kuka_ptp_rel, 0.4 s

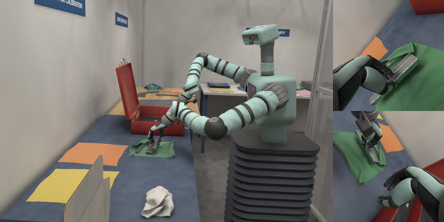R joints 112 48 -107 114 -134 60 -108, 486 -56 99, -8 -2 -100, 96 27 -8, 24, tips 13 21 104, 18 58 105, 3 58 105. L joints 62 41 -55 97 62 -91 89, 571 111 37, 0 0 -100, -100 4 0, 9, tips 13 -29 104, 19 -50 105, 2 -50 105. Torso joints 250. Base. Camera 457 1514 528, 5 -97 -23, -100 -6 4

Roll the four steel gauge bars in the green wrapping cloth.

R: GRIP(24.3)
L: PTP_REL {A1 -0.14, A2 -0.08, A3 -0.06, A4 -0.02, A5 0.34, A6 -0.54, A7 0.54}
L: GRIP(0.0)
